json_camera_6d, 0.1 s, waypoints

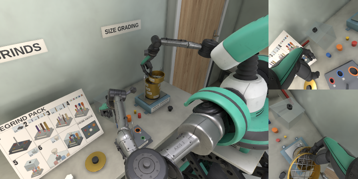R 103 -104 975, 34 85 40, -77 0 64, 0, tips 15 40 124, 23 53 125, 6 55 125, -10 43 56, -22 42 51. L -111 152 770, 8 87 49, 64 33 -69, 48, tips 15 -15 124, 23 -78 125, 6 -78 125, -10 -40 66, -21 -39 60. Base. Camera 712, -5 -82 -56
{"right": {"position": [0.103, -0.104, 0.975], "rotation": [-0.544, 0.526, -0.654, -0.769, -0.001, 0.639], "gripper": 0.000, "thumb": [0.015, 0.040, 0.124], "index": [0.023, 0.053, 0.125], "middle": [0.006, 0.055, 0.125], "ring": [-0.010, 0.043, 0.056], "little": [-0.022, 0.042, 0.051]}, "left": {"position": [-0.111, 0.152, 0.770], "rotation": [0.760, -0.374, 0.532, 0.645, 0.329, -0.690], "gripper": 0.048, "thumb": [0.015, -0.015, 0.124], "index": [0.023, -0.078, 0.125], "middle": [0.006, -0.078, 0.125], "ring": [-0.010, -0.040, 0.066], "little": [-0.021, -0.039, 0.060]}, "base": [0.000, 0.000, 0.000]}

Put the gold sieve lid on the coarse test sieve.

{"right": {"position": [0.083, -0.106, 0.999], "rotation": [-0.544, 0.526, -0.654, -0.771, -0.006, 0.637], "gripper": 0.000, "thumb": [0.017, 0.056, 0.118], "index": [0.021, 0.045, 0.122], "middle": [0.005, 0.047, 0.122], "ring": [-0.010, 0.043, 0.056], "little": [-0.021, 0.042, 0.051]}, "left": {"position": [-0.147, 0.216, 0.743], "rotation": [0.702, -0.419, 0.576, 0.708, 0.325, -0.627], "gripper": 0.048, "thumb": [0.015, -0.015, 0.124], "index": [0.023, -0.078, 0.125], "middle": [0.006, -0.078, 0.125], "ring": [-0.010, -0.040, 0.065], "little": [-0.021, -0.039, 0.060]}, "base": [0.000, 0.000, 0.000]}
